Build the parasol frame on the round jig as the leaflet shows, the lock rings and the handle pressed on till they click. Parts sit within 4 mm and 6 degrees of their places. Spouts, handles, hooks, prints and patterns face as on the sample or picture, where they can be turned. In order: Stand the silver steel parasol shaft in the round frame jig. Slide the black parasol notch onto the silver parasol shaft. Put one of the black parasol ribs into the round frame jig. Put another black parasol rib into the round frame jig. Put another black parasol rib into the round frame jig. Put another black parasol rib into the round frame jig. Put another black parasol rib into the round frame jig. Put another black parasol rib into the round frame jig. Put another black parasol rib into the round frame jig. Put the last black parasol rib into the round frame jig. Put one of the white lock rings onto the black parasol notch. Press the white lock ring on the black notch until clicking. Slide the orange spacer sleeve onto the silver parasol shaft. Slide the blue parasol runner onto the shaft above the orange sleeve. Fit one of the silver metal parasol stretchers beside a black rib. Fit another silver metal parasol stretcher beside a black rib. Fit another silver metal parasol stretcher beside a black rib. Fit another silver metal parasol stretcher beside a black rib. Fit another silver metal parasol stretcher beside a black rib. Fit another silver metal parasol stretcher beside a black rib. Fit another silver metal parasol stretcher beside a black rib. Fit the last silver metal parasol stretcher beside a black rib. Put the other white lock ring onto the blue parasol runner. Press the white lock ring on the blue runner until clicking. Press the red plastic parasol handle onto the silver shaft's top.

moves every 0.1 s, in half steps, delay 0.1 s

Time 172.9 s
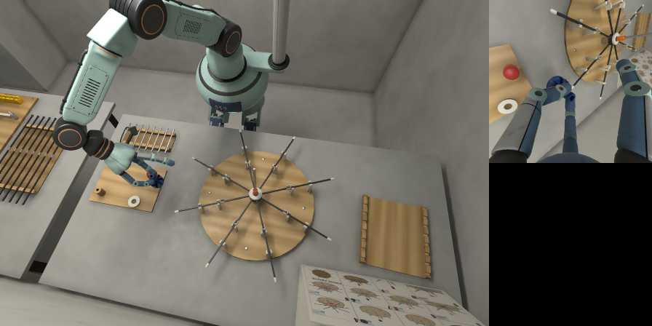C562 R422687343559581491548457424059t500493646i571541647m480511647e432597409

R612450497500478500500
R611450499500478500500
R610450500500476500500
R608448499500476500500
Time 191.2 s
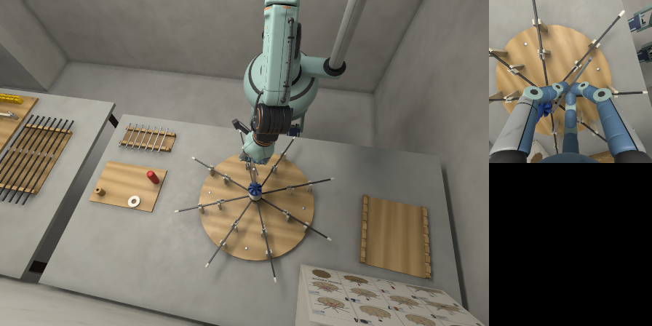C562 R500692356478597512589515543001t500488646i506504646m494504646e519577415

R567516405525450507500
R542516394525452504500
R519520402522462501500
R502526418516474499500
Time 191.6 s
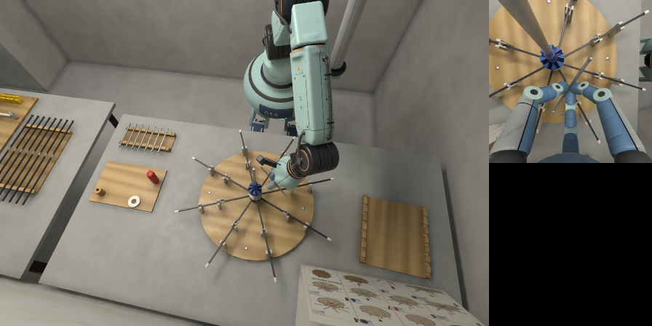C562 R515694336467592521566507574001t500488646i506504646m494504646e526590395

R490534457508486499500
R486538489503494500500
R490524503
hold
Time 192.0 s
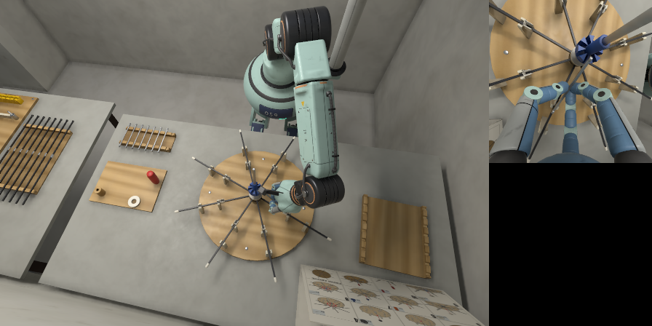C562 R514701325464590524556500583001t500488646i506504646m494504646e527601384

hold
hold
hold
R498502503
R498504506498498499500
